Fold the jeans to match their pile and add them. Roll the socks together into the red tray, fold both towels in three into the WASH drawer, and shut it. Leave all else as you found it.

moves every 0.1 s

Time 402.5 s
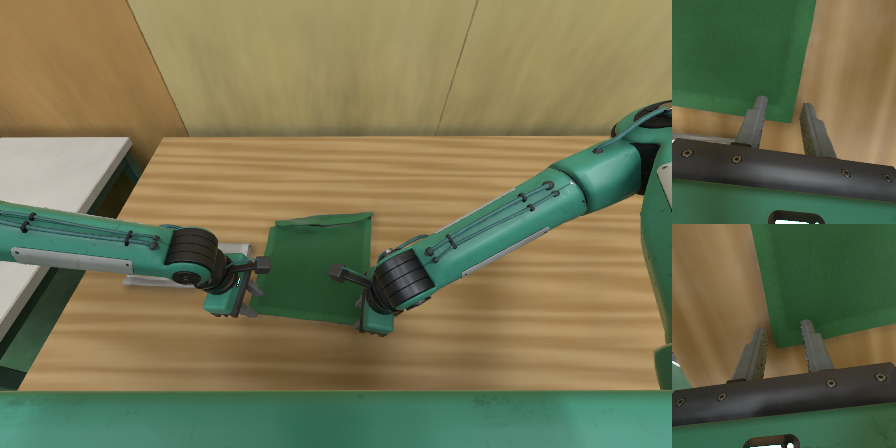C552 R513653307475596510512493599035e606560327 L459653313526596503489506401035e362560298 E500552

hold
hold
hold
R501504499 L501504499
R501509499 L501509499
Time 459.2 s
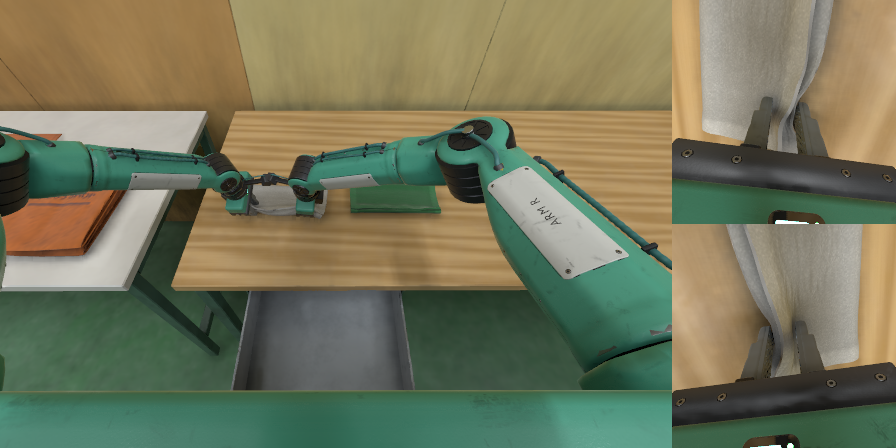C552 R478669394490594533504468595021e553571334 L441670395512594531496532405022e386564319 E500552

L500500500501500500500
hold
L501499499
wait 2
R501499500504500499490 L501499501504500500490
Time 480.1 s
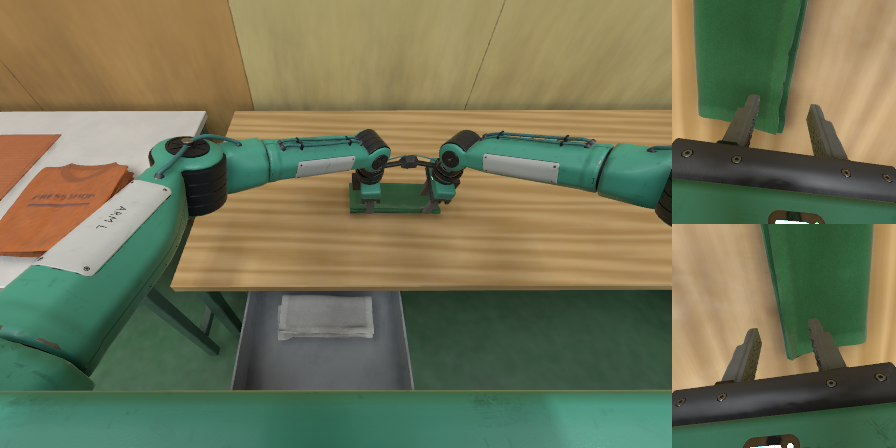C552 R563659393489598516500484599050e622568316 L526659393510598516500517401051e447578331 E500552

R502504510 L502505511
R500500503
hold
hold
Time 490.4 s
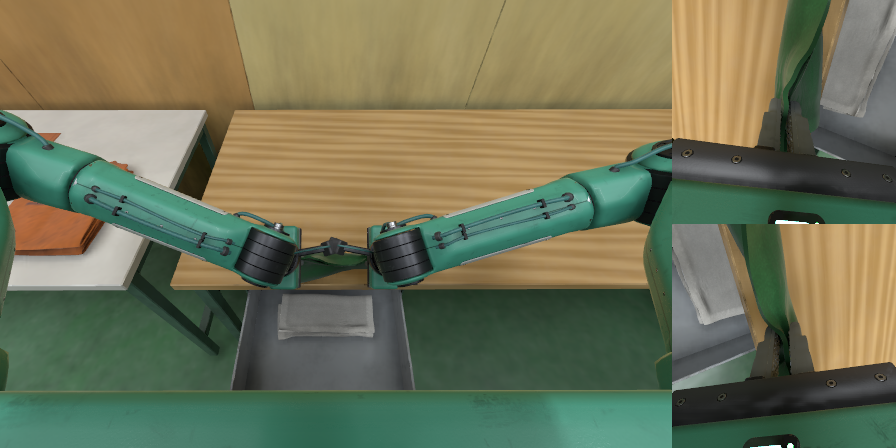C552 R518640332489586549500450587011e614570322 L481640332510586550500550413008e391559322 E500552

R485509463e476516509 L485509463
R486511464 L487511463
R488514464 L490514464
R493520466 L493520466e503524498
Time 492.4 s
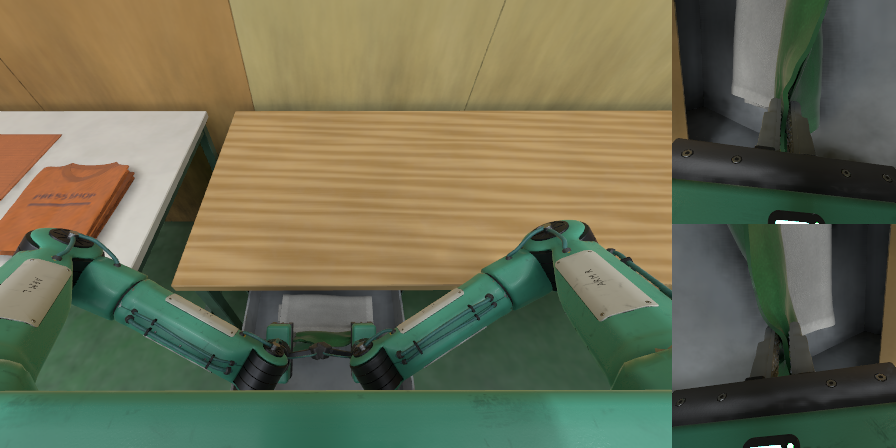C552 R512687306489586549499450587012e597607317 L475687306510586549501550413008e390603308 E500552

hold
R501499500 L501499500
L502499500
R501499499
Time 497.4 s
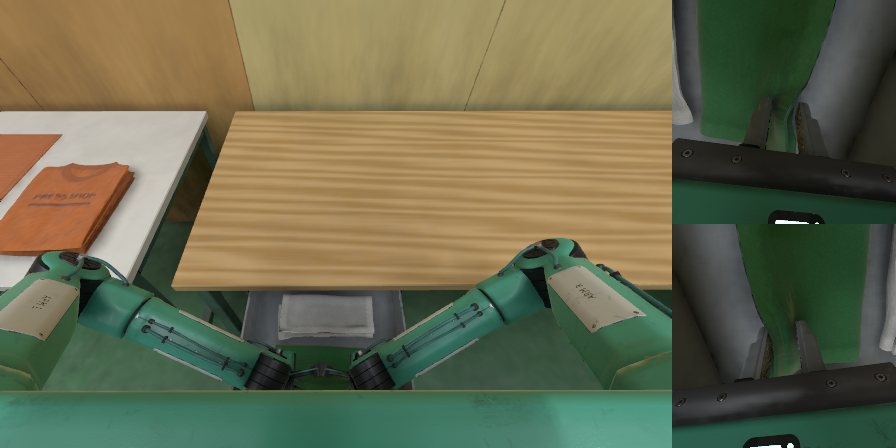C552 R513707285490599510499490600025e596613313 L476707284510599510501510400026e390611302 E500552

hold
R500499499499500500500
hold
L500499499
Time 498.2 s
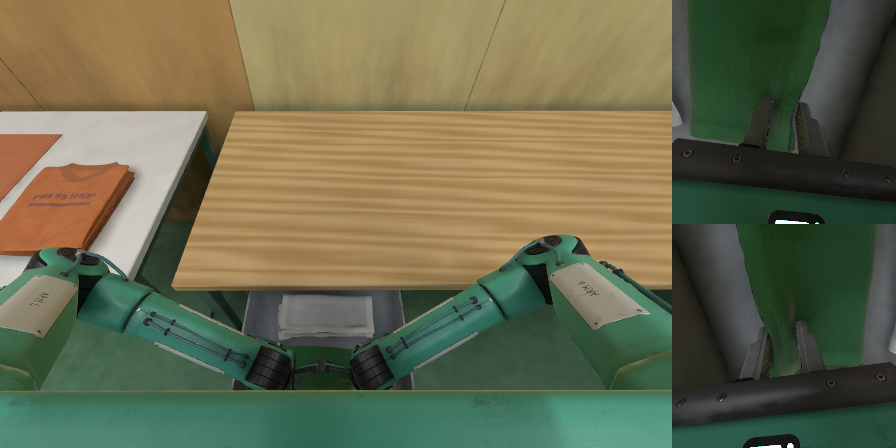C552 R513706283490599501499499600025e596612314 L475707283510599501501500400026e390610304 E500552

R500497487484500500500 L500497487484500500500
R500496485482500500500 L500497486483500500500
R500496484482500500500e499491506 L501496485482500500500
R500497483482500501500e498493505 L501496483482500500500
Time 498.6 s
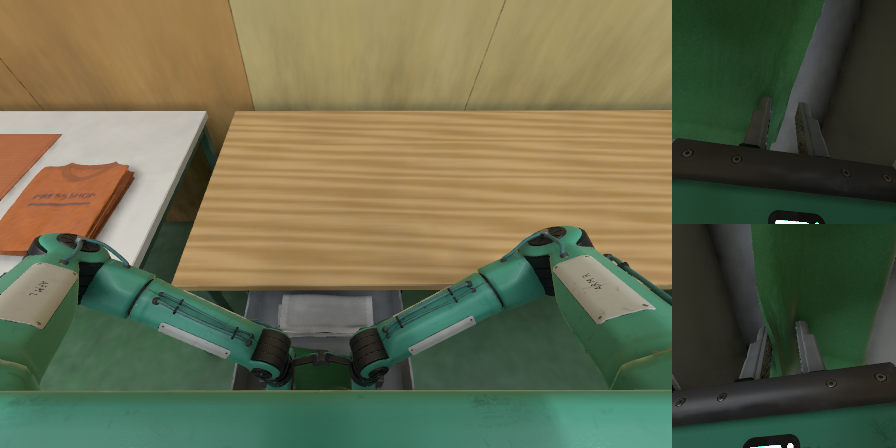C552 R513705277490597477499523597025e596609316 L475706277511597477500477403026e392605308 E500552

R500497483483500501500 L500497483483500500500
R500498486487501500500 L500498485486500500500
R500498489490501500500 L500498489490500500500
L500498494495500500500
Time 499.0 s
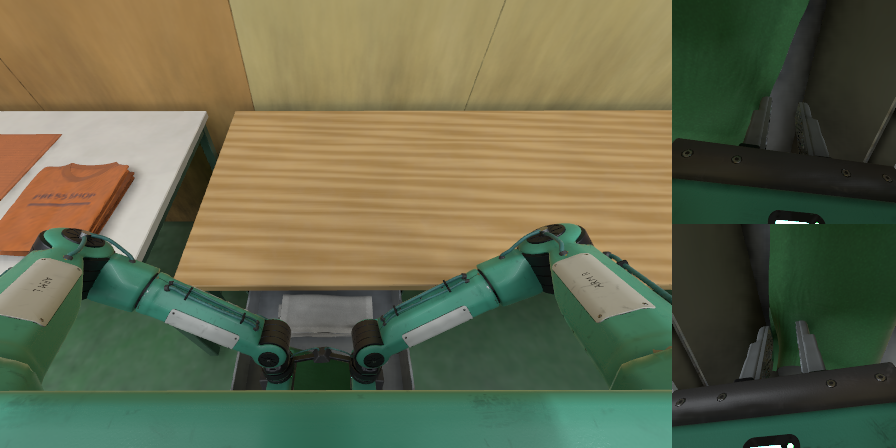C552 R513704272489590458500543591025e596608316 L476705271511590457500457410026e393605309 E500552

R500499498 L500499498
hold
R500499499
R500498499 L500498499
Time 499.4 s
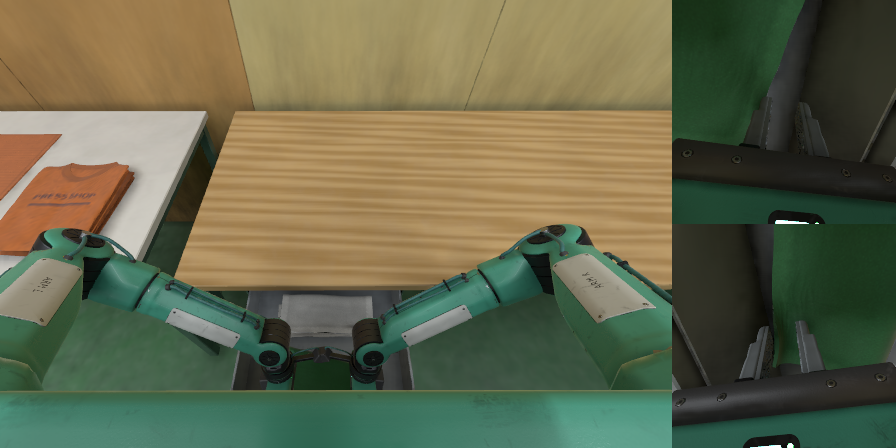C552 R513704271489589457500544590025e596608316 L476705271511589456500456410026e393605309 E500552

R501491501 L500491501
R500483503501500500500 L500483503502500500500
R500475504504500500500 L500475504504500500500
R501470504506499500500 L500470504505500500500e493482506
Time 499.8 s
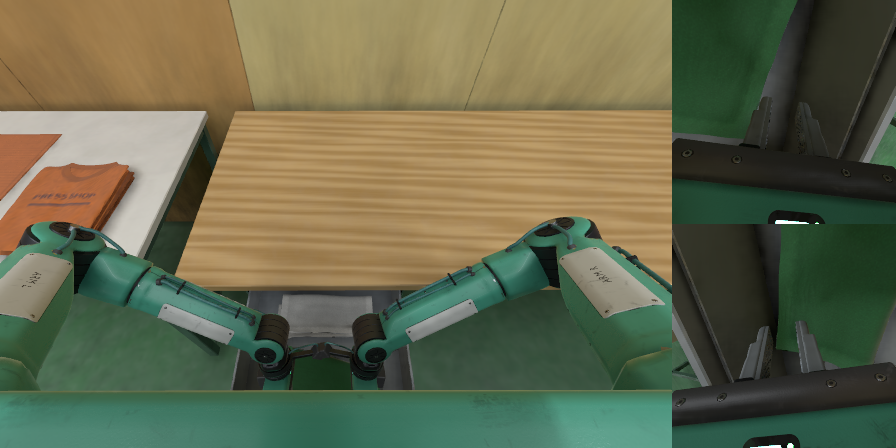C552 R513696273489591460500540591025e598605317 L475697272511591460500459409026e391601310 E500552

R502467505507500500500 L499467505507500500500e492480506
R503468505507500500500 L498468505508500500500e491481504
R504468504507500500500 L497468505508500500500
R505468504508500500500e505480507 L496468504507500500500
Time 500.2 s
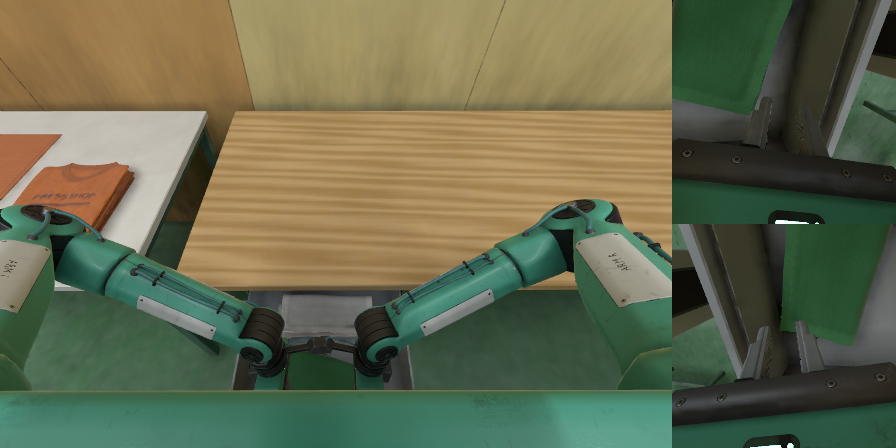C552 R514683275489595470499531595025e601597320 L474683275511595470500470405026e387593312 E500552

R506470503507500500500 L494470503507500500500
R506473502506500499500 L494473502506500500500
R505478501505500499500 L496478502505500500500
R503484501504500500500 L497484500504500501500
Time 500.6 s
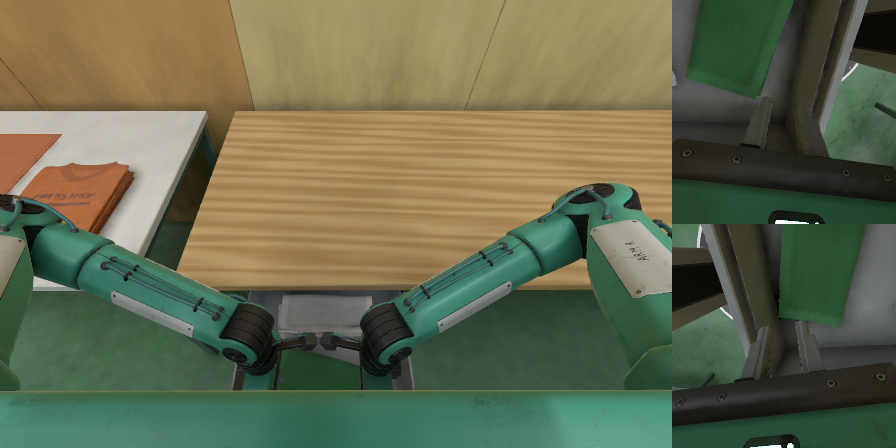C552 R517672276490597478500522598025e603590322 L472673276511597478500478402026e383587311 E500552

R502491500 L498491500
hold
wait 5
R500500499
hold
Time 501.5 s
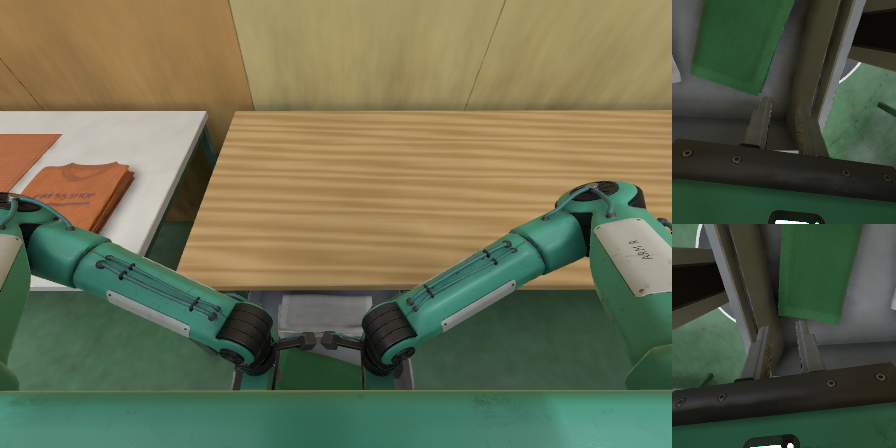C552 R517671276489597479500521598025e604589323 L471671276510597479501479402026e382586311 E500552

hold
hold
R497501492502500500475 L497494502501500499500
R493501485503500500500 L492487506502500499500
R488502478504500500500 L487481510504500499500
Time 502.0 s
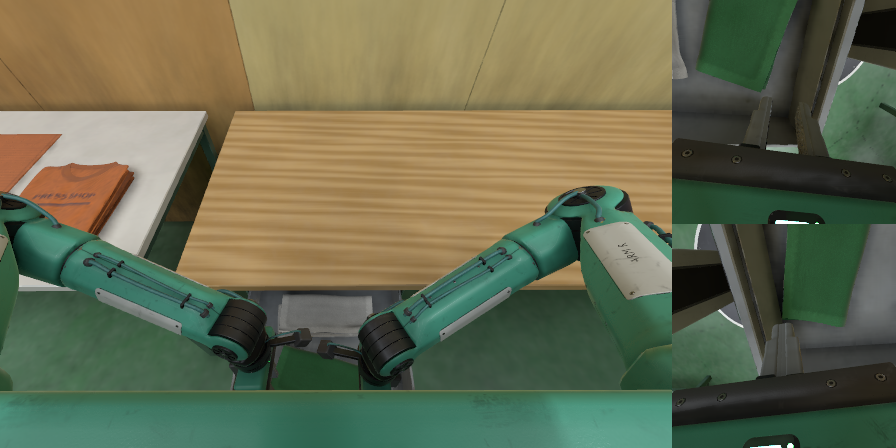C552 R515672273489598481500519598000e601592322 L470669277511597480500480402026e379584310 E500552

R486503476504500500500 L485478513505500499500
R486503474504500500500 L483478514505500498500e477474487
R486503476505500500500 L482478514505501498500
R487504477505500500500 L481479515505501498500
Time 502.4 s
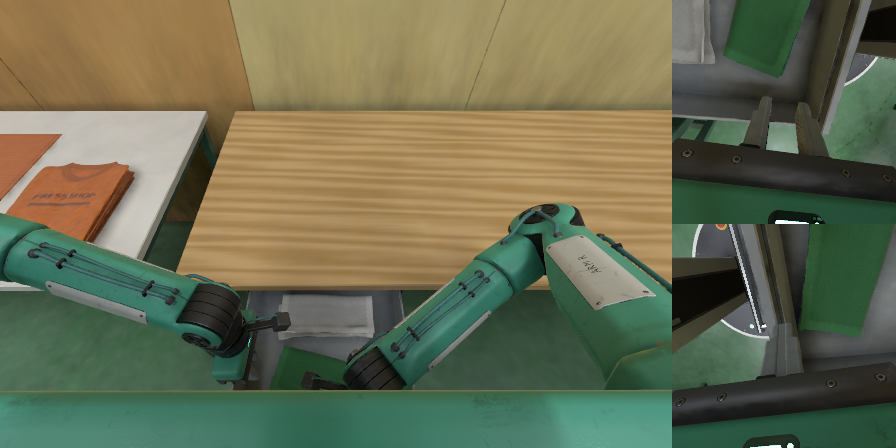C552 R509673263489599488500512599000e591602322 L462659284514598488499488401026e370574305 E500552

R488504479505500500500e471518497 L481480515504500499500
R488504479505500499500 L480481515505499499500
R488504480505500499500 L480482516505499499500
R489505483505500499500 L479483516505500498500
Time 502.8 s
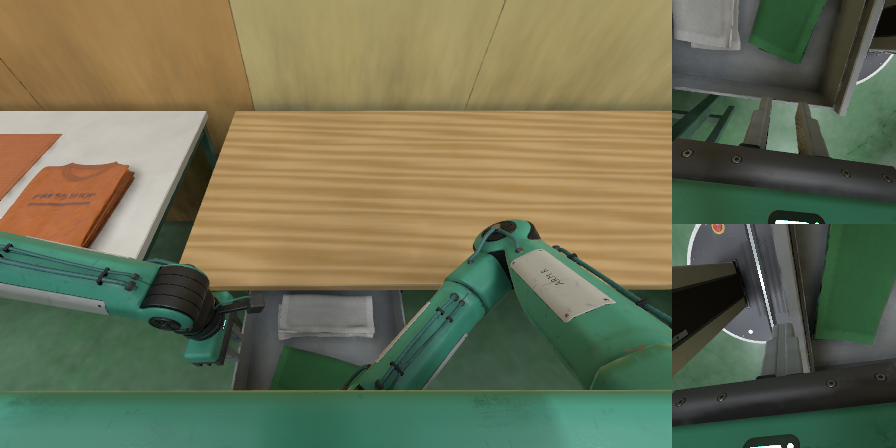C552 R504675254490599495500505600000e578610320 L453651291516599495500495400026e360565294 E500552

R491506485506500499500 L480483517505500498500
R494511489506500499500 L480483518506499498500
R495517492505500500500 L480484518506499498500
R498522496504500500500 L483487516506500498500
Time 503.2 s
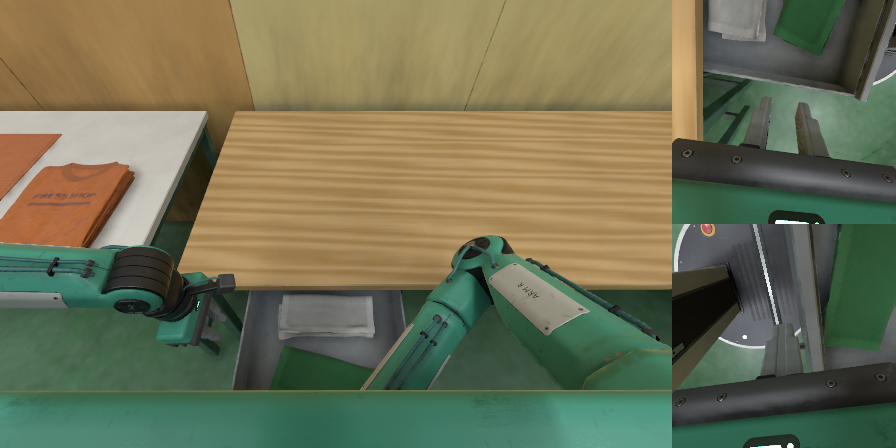C552 R501680251491600502500498600000e570617316 L445646298519598502500502400026e350559279 E500552

R499522497504500500500 L487490514505500499500
R500520499503500500500 L491493511504500499500
R500515499502500501500 L494495508
R501508499 L497497503
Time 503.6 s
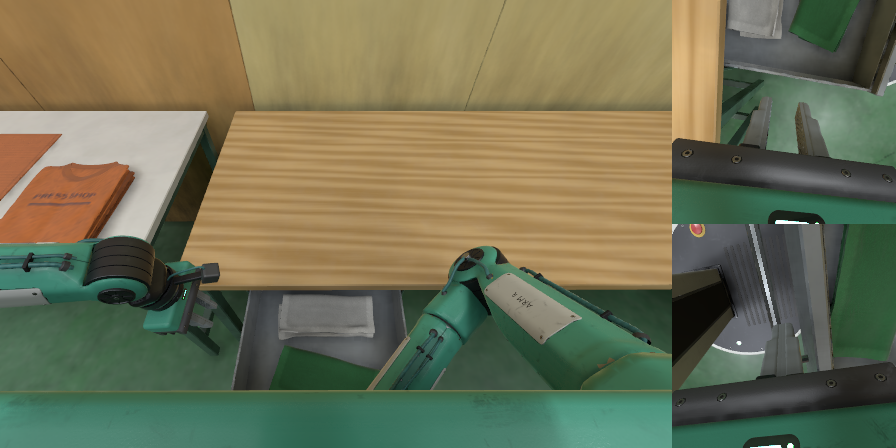C552 R501689250491599506500494600000e569621313 L441642303521598508500508400026e347557271 E500552

R501502500501500500500 L499498500501499500500
Re497497502
hold
hold
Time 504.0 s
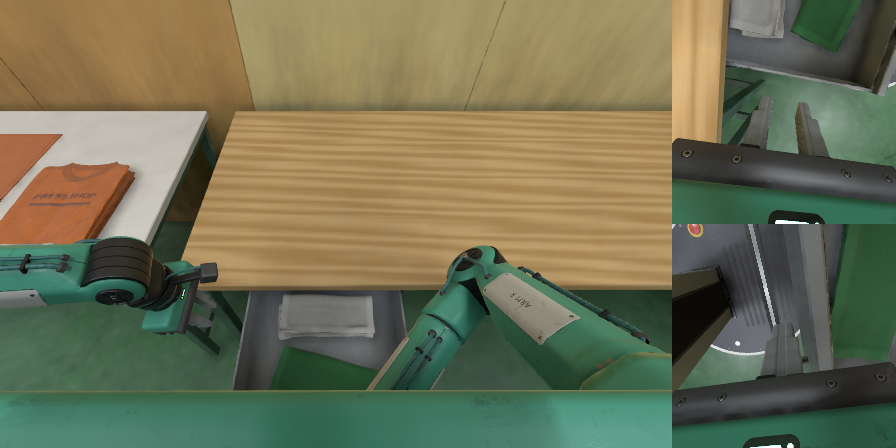C552 R501689250491599507500493600000e569621313 L440642303521597509501509400026e346557270 E500552

R501500499
hold
L502499499
L502498499
hold
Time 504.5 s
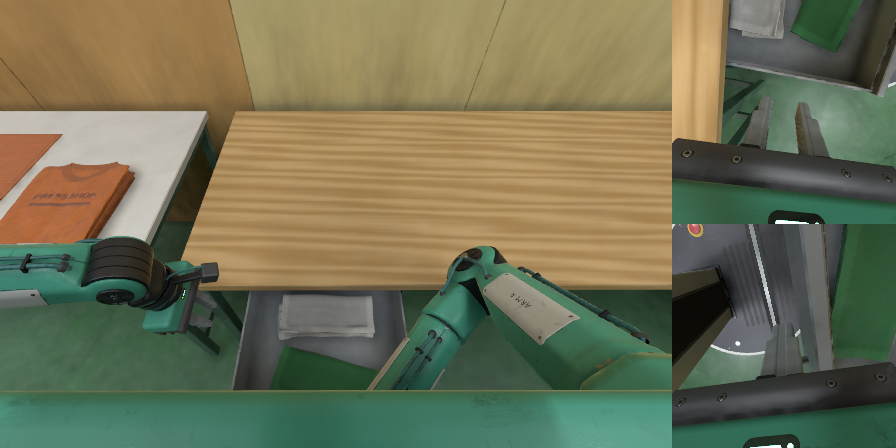C552 R501689250491599507500493600000e569621313 L440642303521597509501509400026e346557271 E500552

L502499499
hold
hold
R501499506501500500500
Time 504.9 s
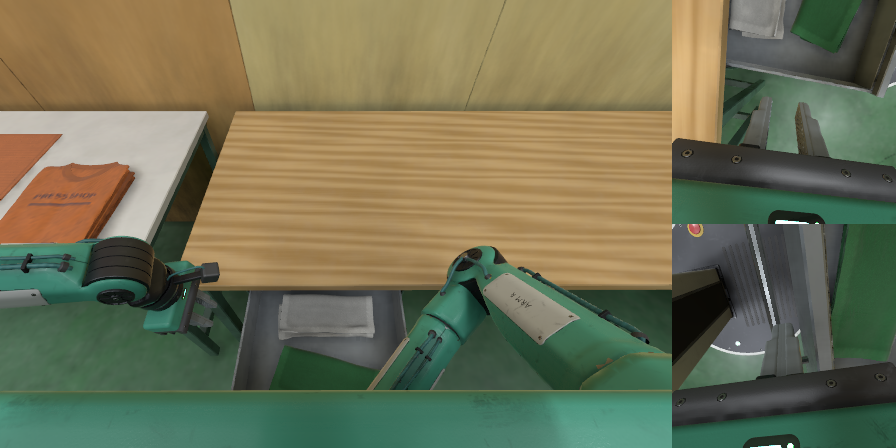C552 R501689250491599507500493600000e569621313 L441642303521597509501509400026e347557271 E500552

R501499513503500500500
R501500519505500500500
R501500522507500500500
R502500530509501500500e501488510
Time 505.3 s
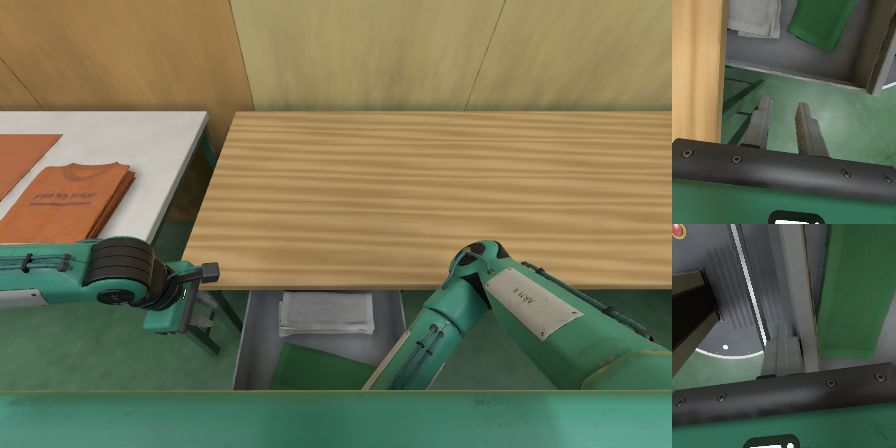C551 R501689258491599514500486599000e569619315 L441642304521597509501509400026e347557272 E500552

R502499533509501500500
R502499534510501500500
R502499532511501500500
R502499532512501500500 L501499499
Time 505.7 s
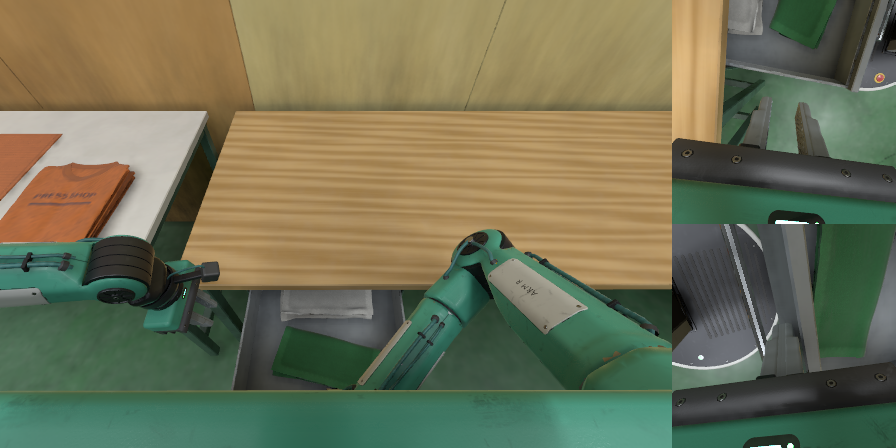C551 R501689269491596525501475597000e570615318 L441642304521597509501509400026e347557271 E500552

R502498532512501500500
R502498533512501499500
R503498533511501499500e504494503
R503497533511501499500e510499500
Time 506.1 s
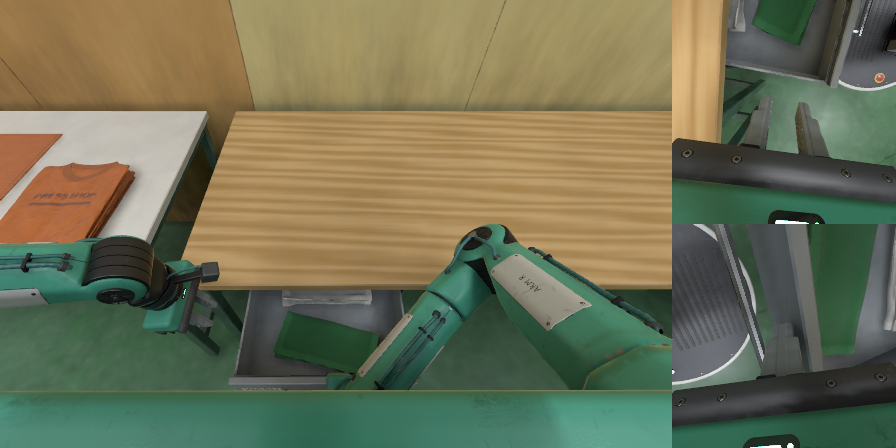C551 R500690280491592537502463593000e571613319 L441642304521597509501509400026e347557271 E500552

R503497532511501499500e509499500
R503497532512501499500e503495503
R503497533512501499500e500491506
R504497532511501499500
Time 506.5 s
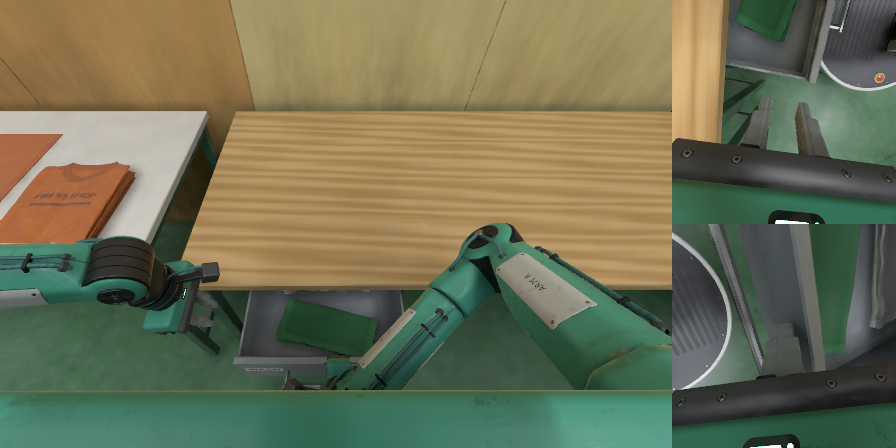C551 R500690290491587548502452588000e573612320 L441642304521597509501509400026e347557271 E500552

R504496533511501499500e506498501
R504496533512501499500e511503497
R504496532512501499500
R504496532510501499500
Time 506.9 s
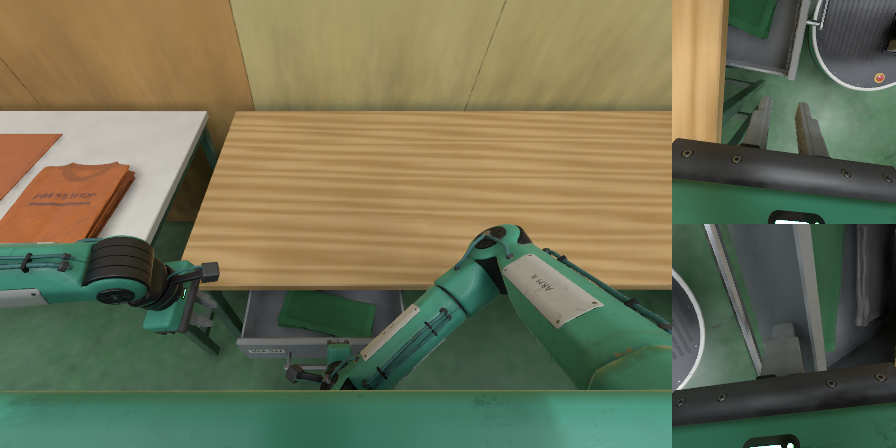C551 R500690301491581557502443582000e576613319 L441642304521597509501509400026e347557271 E500552

R504496532509501499500
R504496533508501499500
R504496532507501499500
R504496532506502499500e502489507
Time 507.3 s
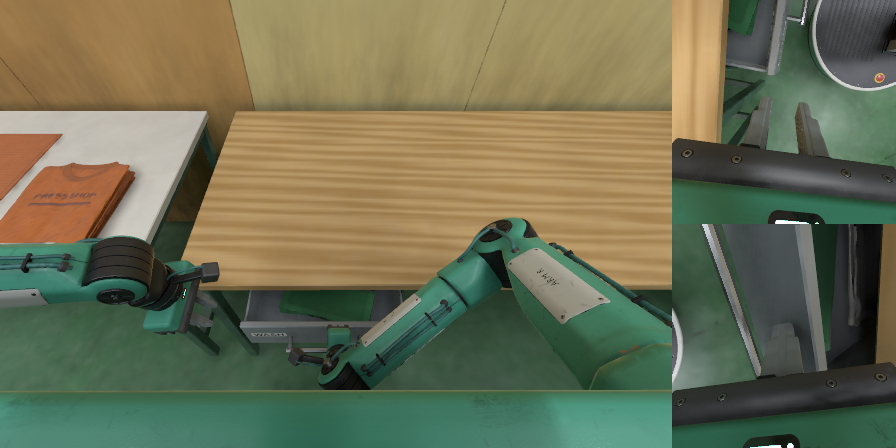C551 R500690311490578562502438578000e578610321 L441642304521597509501509400026e347557271 E500552

R504496532506502499500e501489507
R505496533506502499500e501489507
R505496532506501499500 Le501497503
R505495530506501499500
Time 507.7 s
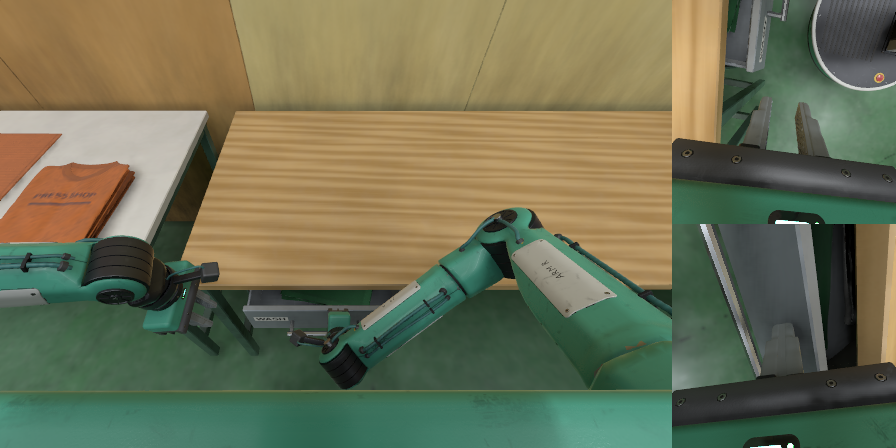C551 R500690321491576565503435576000e579606323 L441642304521597509501509400026e347557271 E500552

R505495527506501499500
R505495524506502499500
R505496520
R505496515504501499500
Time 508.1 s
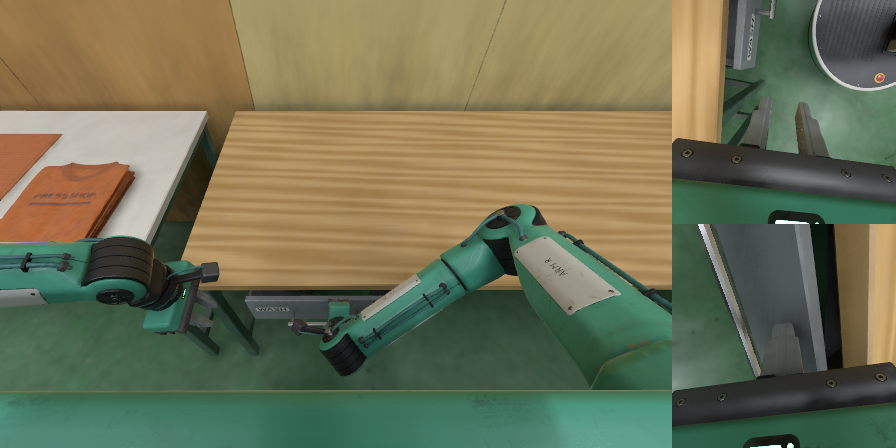C551 R500690327491574567503433574000e579604324 L441642303521597509501509400026e347556271 E500552

R505496511504501499500
hold
hold
R505496510
R505496513
